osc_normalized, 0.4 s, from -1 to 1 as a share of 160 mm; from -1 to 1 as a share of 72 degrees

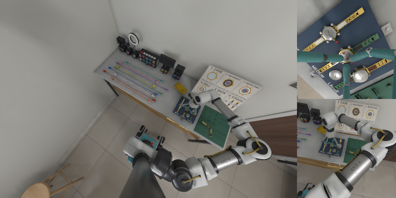R 543 -178 21, 0 0 -100, 39 -92 0, 14, tips 0 -14 167, 11 7 167, -12 6 167. Base. Camera 137 20 951, 31 18 -93, 49 -87 -1

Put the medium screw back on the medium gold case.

[-0.107, -0.053, -0.001, 0.000, 0.000, 0.000, 0.64, 0.000, -0.062, 0.004, 0.058, 0.032, 0.003, -0.055, 0.035, 0.003, 0.000, 0.000, 0.000]
